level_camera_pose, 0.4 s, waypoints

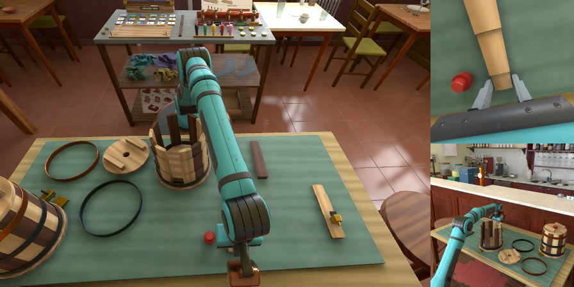R 73 635 152, 0 100 0, 100 0 6, 42. Base. Camera 661, 2 76 64, 100 -3 0
R518659288500600500600500506042 B500500500

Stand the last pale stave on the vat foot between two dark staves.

R518657288500600500600500506000 B499501500
